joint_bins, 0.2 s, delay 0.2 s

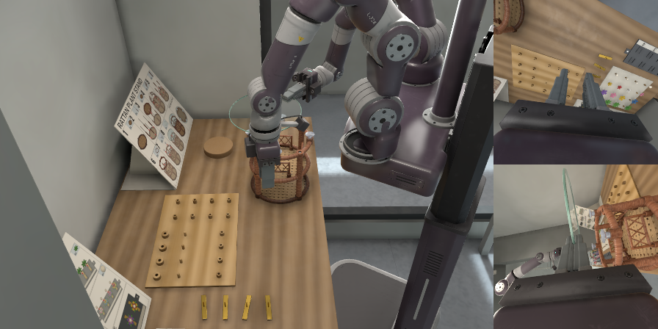R joints 18 26 84 56 -93 -88 -77, 410 -68 264, 27 96 -4, 0 -4 -100, 4. L joints 40 -5 30 128 0 26 0, 245 344 310, 0 0 -100, -64 77 0, 29. Torso joints 811. Base. Camera -170 1028 1010, 44 -64 -63, -85 -53 -5

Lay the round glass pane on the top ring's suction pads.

127 143 128 119 123 126 122 0 128 128 128 128 128 128 128 79 128 128 128 128
